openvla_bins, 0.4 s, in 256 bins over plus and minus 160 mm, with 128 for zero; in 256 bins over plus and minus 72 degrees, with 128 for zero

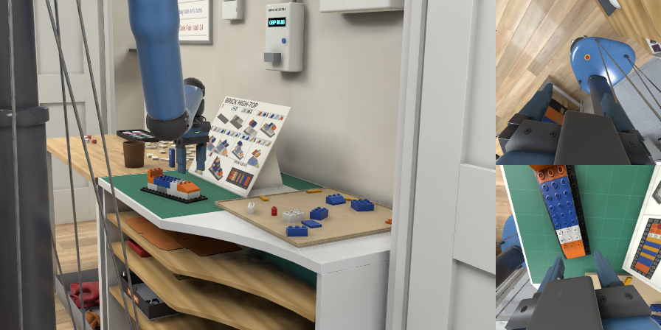R -164 8 1798, -2 98 20, 74 -12 67, 58. L -576 41 1572, -3 99 11, 90 8 -43, 94. Base. Camera 451, 1 -98 -19

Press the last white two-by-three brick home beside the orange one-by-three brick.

198 147 70 128 131 129 158 128 128 128 128 128 128 255 128 128 128
